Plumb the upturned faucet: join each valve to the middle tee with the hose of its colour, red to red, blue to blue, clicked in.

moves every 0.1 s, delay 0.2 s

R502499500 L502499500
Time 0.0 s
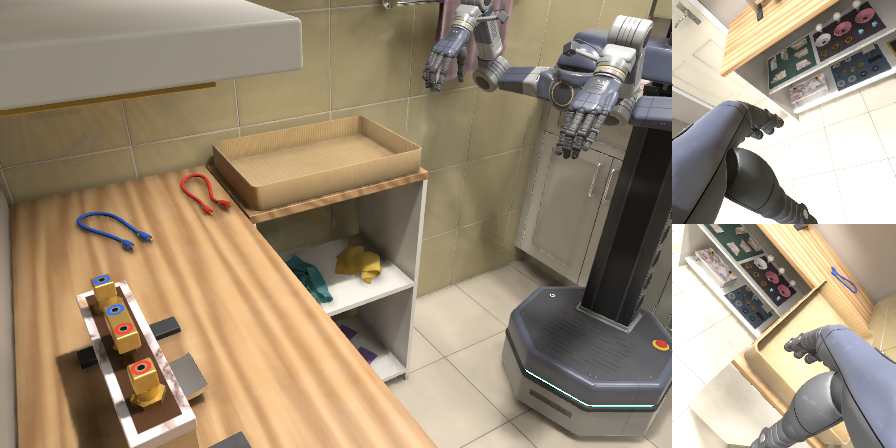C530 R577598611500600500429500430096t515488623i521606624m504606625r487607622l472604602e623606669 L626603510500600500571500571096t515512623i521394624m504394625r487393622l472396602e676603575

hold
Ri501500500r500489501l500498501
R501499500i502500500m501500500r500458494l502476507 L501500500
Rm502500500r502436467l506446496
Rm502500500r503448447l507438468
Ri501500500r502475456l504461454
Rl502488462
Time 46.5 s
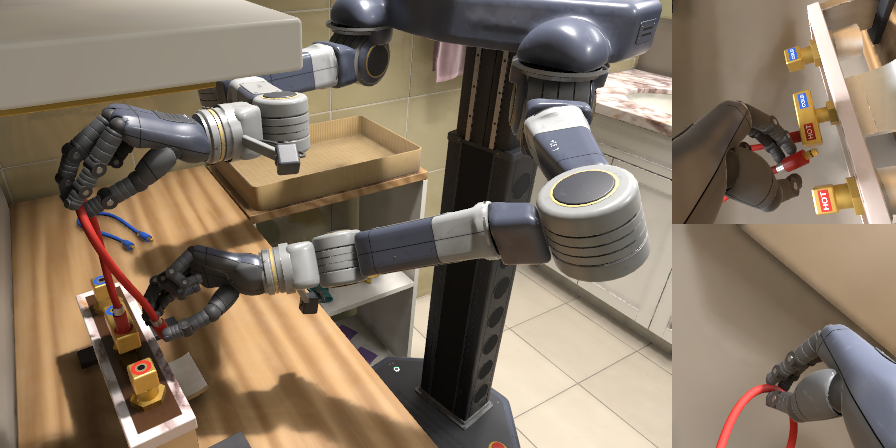C530 R436560365432558455452418468004t517535626i526554627m508555627r490543556l478542551e453563470 L446608374435530430576524440018t515471624i524437625m506439625r490460566l479461559e564566364

Lt500499500i500505500m500501500
L501499501t500502500i500505500
Lt500499500i500502500m500501499
R500499502 L500498501499500500500t502480494i498507497m499510496r500500498l500500499
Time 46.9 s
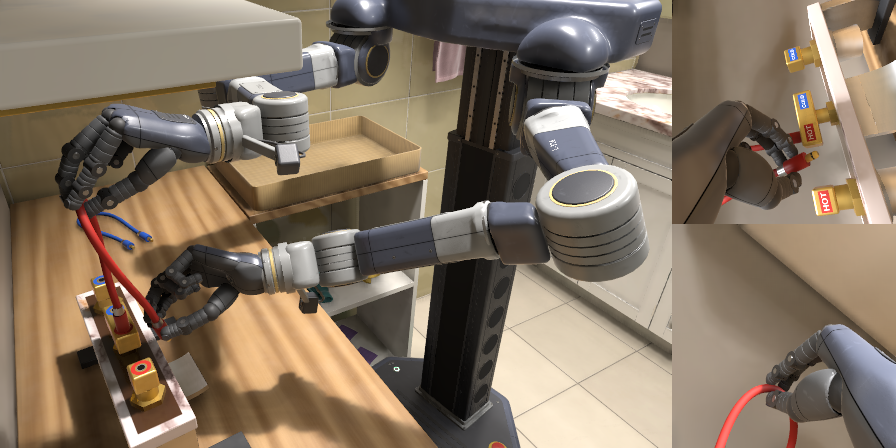C530 R436561365432558455452418468004t517535626i526554627m508555627r490543556l478542551e453563470 L446608374435530430576524439013t515470624i524442625m506442626r490460566l479461559e564566364

R501496504 L500495500496500501500t505462483i497515493m499518491r500500497l500500497
R503493507 L501491498493500501500t507452472i495523488m498523486
R504490508 L501486495489500501500m499524486r500500497
R503489508 L501483491485499502500i494524488r500500497l501499498
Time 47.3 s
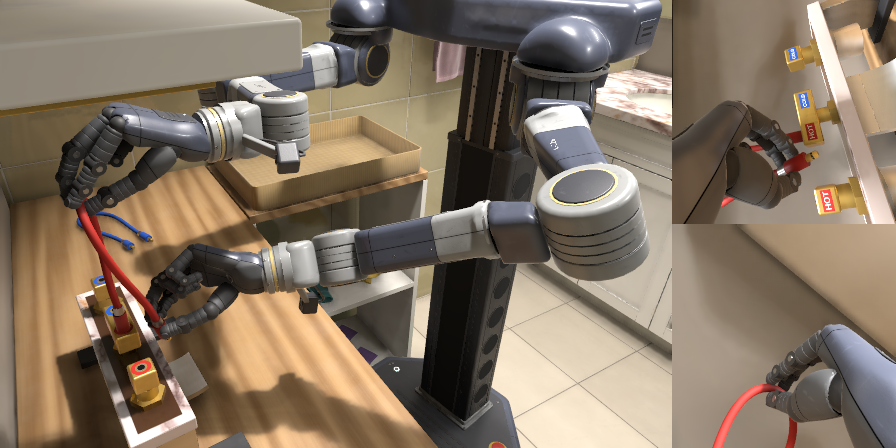C530 R436560366432558455452418468004t517535626i526554627m508555627r490543556l478542551e453563470 L446608373435528429576523439009t515468624i524443625m505444625r490460565l479461558e564566364

R501495503 L499488482484499502500t506454472i494525487m498524485l501499498e499494500
R500503498 L497495474486500501500i494526487m497525485r500500497l501499498e500498500
R501507496i494484494 L496498475489500501500t506453472l500500498
R501508497 L497499481492500501500r500499497l500500498
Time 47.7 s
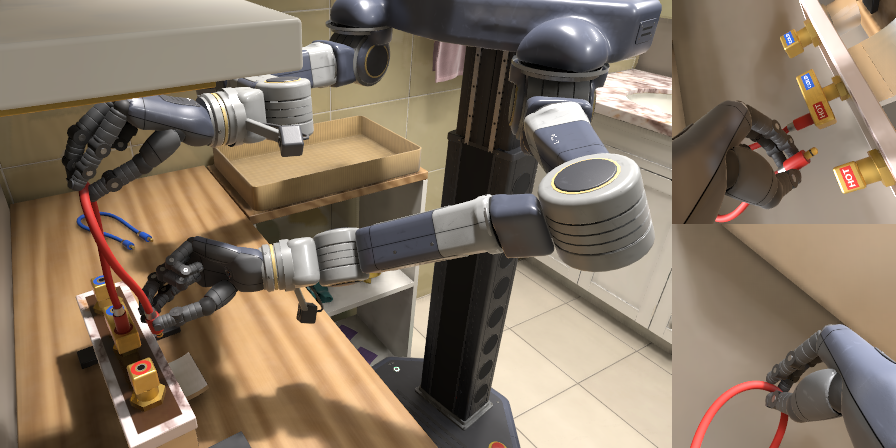C530 R437557368432558455452418469005t517534626i526555627m508553627r490543556l478542551e452561471 L446602368435512425576512436008t517467624i525443626m507444625r490460561l479460555e564563363

R500506499 L498499490
Lt504452471i494528486m497524485r500499498l500499498
hold
Li494529486m497524485r500499498
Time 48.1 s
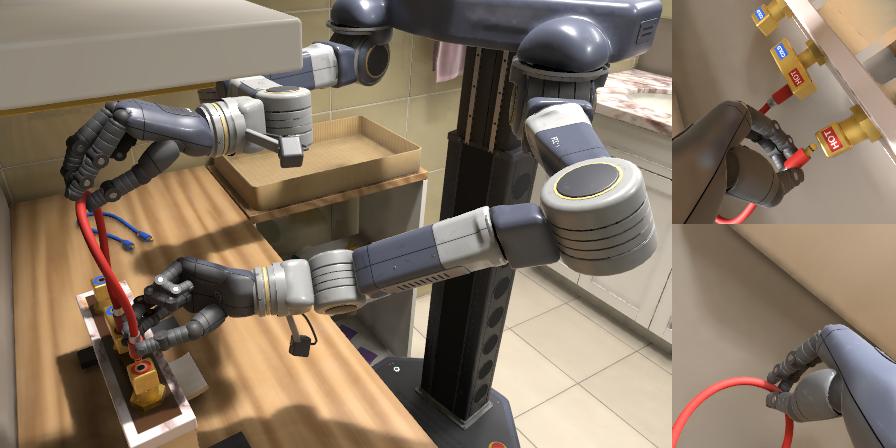C530 R437559366431557455452418469005t516534626i525556627m508553627r490543556l478542551e453563470 L444602359435502424576505435007t520467624i524442626m507447625r490459558l479460553e565564363

hold
L500498502499500499500
L500498502497500497500t501452471i494530485r499499499
L500499502495500495500
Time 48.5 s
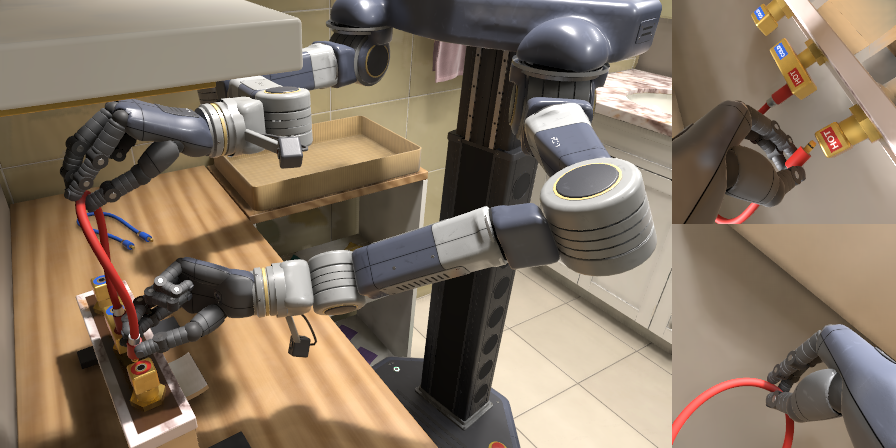C530 R437559366431557455452418469005t516534626i525556627m508553627r490543556l478542551e453563470 L444602360435502424576505435007t522466624i524441627m506448625r490458557l478459551e565564363

R501503501 L500499502494500495500
L500499502494500494500
L500499502494500494500
L499499502494500494500
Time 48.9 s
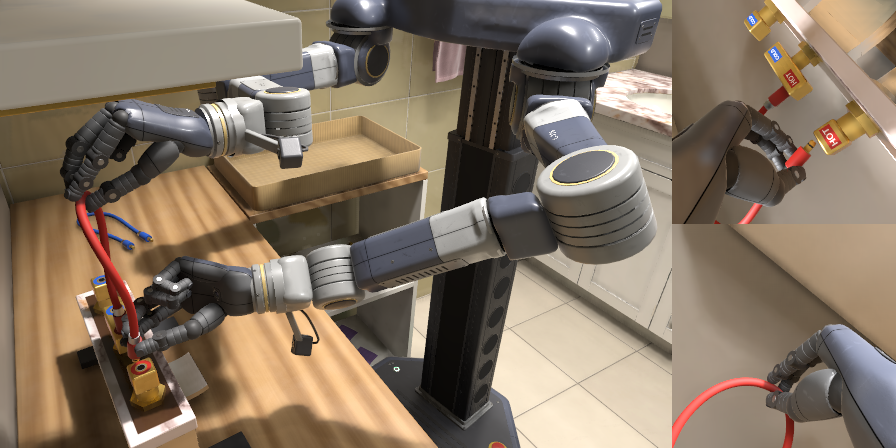C530 R437559366431557455452418469005t516534626i525556627m508553627r490543556l478542551e453563470 L444602360435502424576497435007t522466624i524441627m506448625r490458556l478459551e563560364

L499499502494500493500
L500499502494500494500
L500499502495500495500
L500498501496500495500
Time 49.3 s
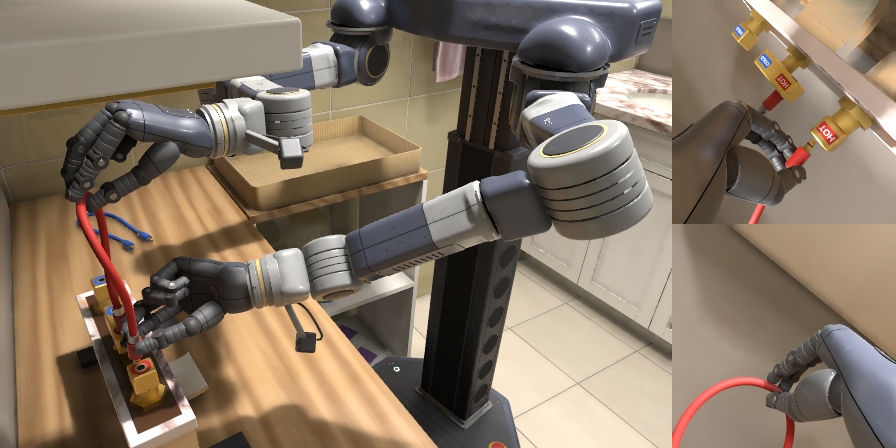C530 R437559366431557455452418469005t516534626i525556627m508553627r490543556l478542551e453563470 L444602360435501424575484436006t523466624i524441627m506448625r490458556l478459551e560553365

hold
hold
hold
R502502500 L501498500
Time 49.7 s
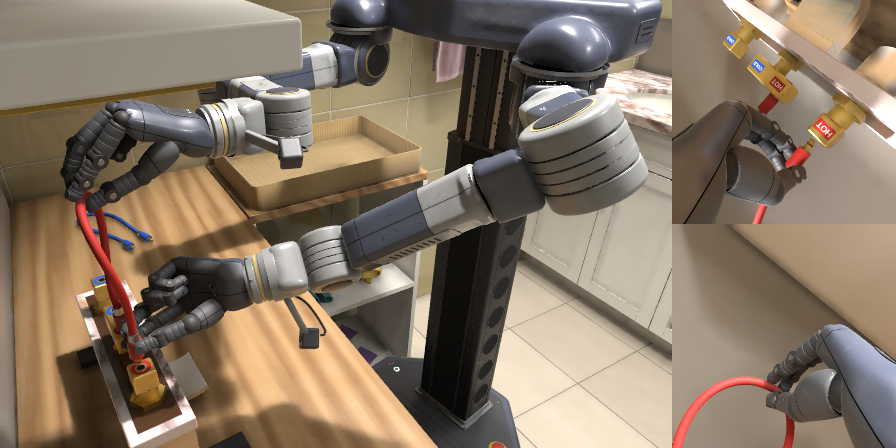C530 R437559366431557455452418469005t516534626i525556627m508553627r490543556l478542551e453563470 L444602360435501424573475437006t523466624i524441627m506448625r490458556l478459551e558549366

R503502499 L502499499
R502503499 L502501499499500500500
R501505500 L501504500498500499500
R499506502 L499507502496499495500
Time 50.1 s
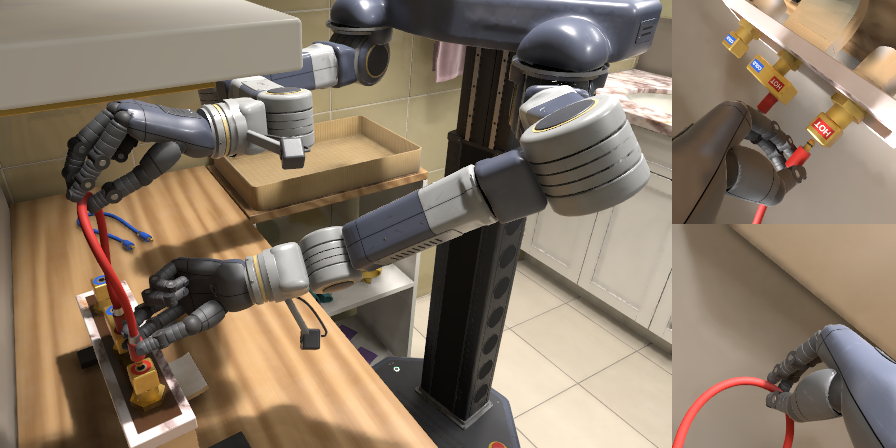C530 R438559366431557455452418469005t516534626i525556627m508553627r490543556l478542551e453563469 L444602360435501424573476437006t523466624i524441627m506448625r490458556l478459551e559549366

R498507503t501529489e498500502 L497508504494499492500e482485508
L498505503495500494500e485489507
R499504502
hold
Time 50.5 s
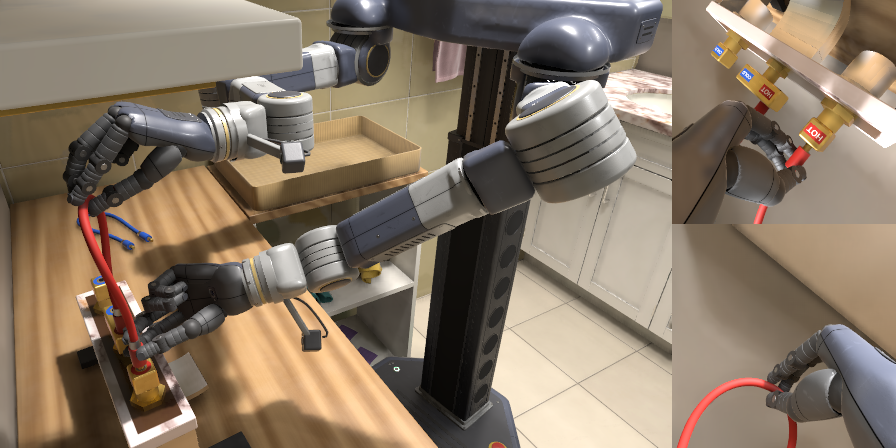C530 R437560366431557455452418469005t516534626i525556627m508553627r490543556l478542551e453563470 L444605360435501424572466439006t523466624i524441627m506449625r490458556l478459551e555546367

R500504500 L500501501500500499500
L500501501
hold
L500502501500500500500
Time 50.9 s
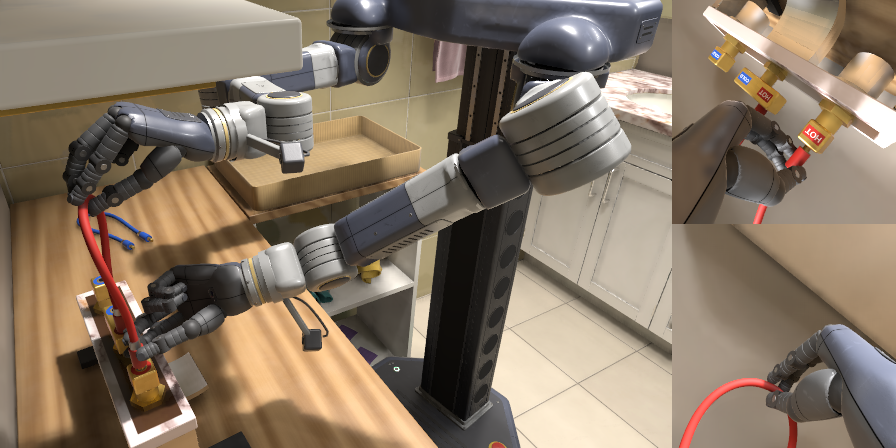C530 R437560366431557455452418469005t516534626i525556627m508553627r490543556l478542551e453563470 L444605360435501424571465439006t523466624i523441627m506449625r490458556l478459551e554545368

Rt500518493i498491496m498496496r500499502l500499501 L501505500501500501500
Rt499498498i499508500m499511499r500498506l500499503 L502509499502500502500
Rt499484498i499518499m499521499l501497506 L503514498503500502500
Rt499480499i499520498m499522500l501498507 L504518498503500502500
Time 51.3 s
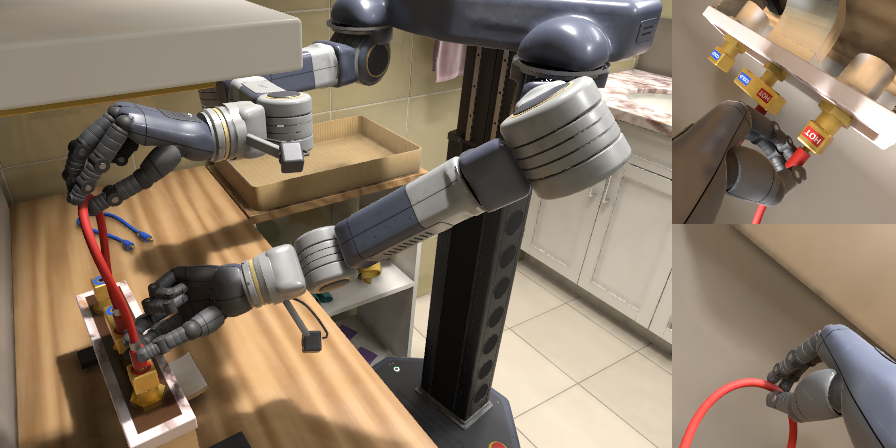C530 R437560367431557455452418469006t516535626i525557627m507555626r490542557l478541552e453563470 L444606360435500424572466439006t522467624i523441627m506449625r490458556l478459551e554546368

R499502499500500500500i498517497m499515500r500500502 L504518497503500502500t501451470i494531485m497523484r500499500
Rt499493500i499507499m500505500r500500502 L505519497504500501500
Ri500501500r500500502 L505520496
Ri500497501r500500502l500500501 L505518496
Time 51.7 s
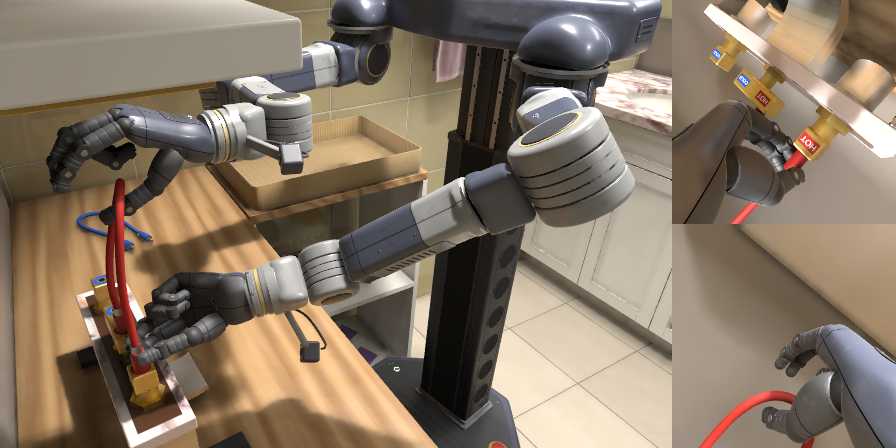C530 R437561367431557455452418469045t515517624i524578625m506577625r490541562l479539559e453563470 L444607360435498424573472438007t520467624i523442627m506449625r490457556l478459551e556553366

Rt500501500r500500502 L504513497502499496500
Ri500499500r500500502 L502506498501499495500
L502501499500500495500e493483504
L501497500499500496500e494483504
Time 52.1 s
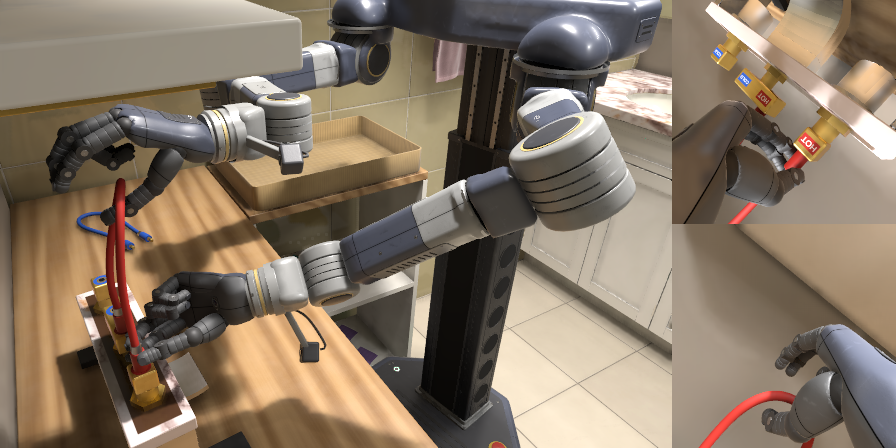C530 R437561367431557455452418469044t515517624i523576626m507576625r490541565l478539560e453563470 L444607361435499424573472438007t520468624i523442627m506449625r490457556l478459551e556554366

hold
hold
L502500499
L501500499
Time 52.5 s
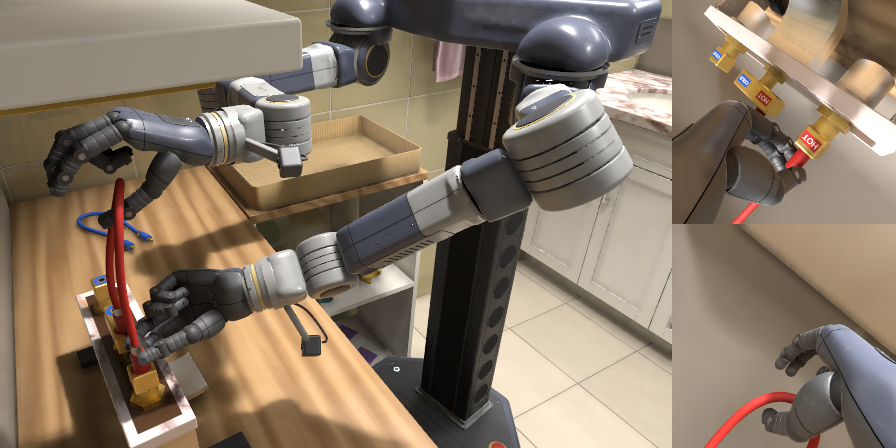C530 R437561366432557455452418468044t515517624i524576625m507576625r490541566l479539560e453563470 L444607361435501424572469438007t522467624i524442627m507449625r490457556l478459551e555548367

R501500501
L501500499500500499500
hold
hold
Lt502452472i494529486
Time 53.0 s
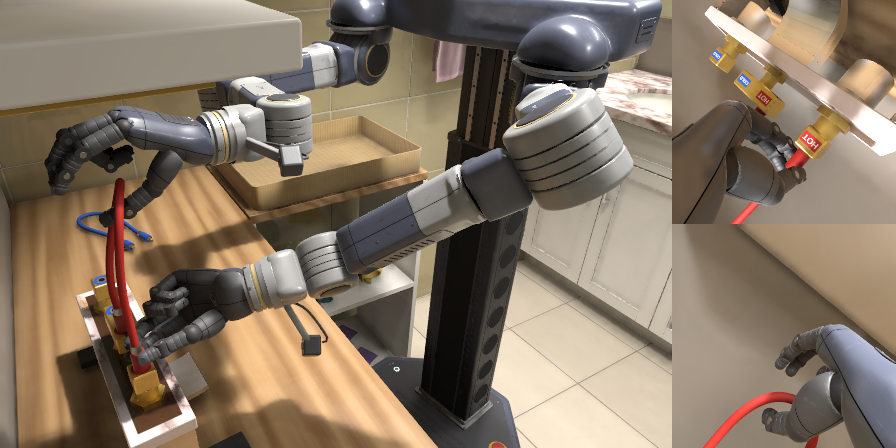C530 R437561366431557455452418469044t515517624i524576625m507576625r490541566l479539560e453563470 L444607361435501424572468438007t522467624i524442627m507449625r490457556l478459551e555548367

Lt500461481i496522490m498514490r500501502l500500501
Lt495486495i499502498m500497497r501504504l501502505
Lt493506500i501491499m500484500r500502508
Lt493509500i502490498m500483500r500501507l501502506
Lt492511500i501491498m500484501r500500505
Lt496507500i500495499m500494500l500500503
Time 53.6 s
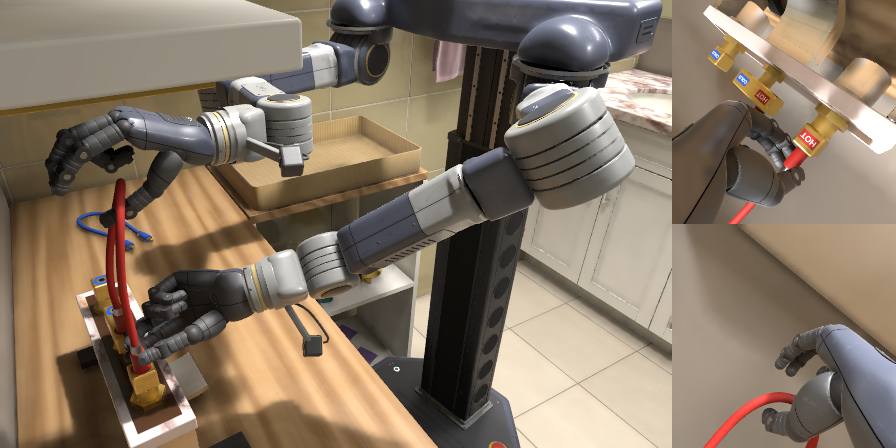C530 R437561366431557455452418469044t515517624i524576625m507576625r490541566l479539560e453563470 L444607360435502424572468438015t519468624i523436626m507440624r490460562l479461556e555548367

Lt499501500i500499500m500499500
L501499502t501499500m500502500r500500501
Li500502500
Li500501500
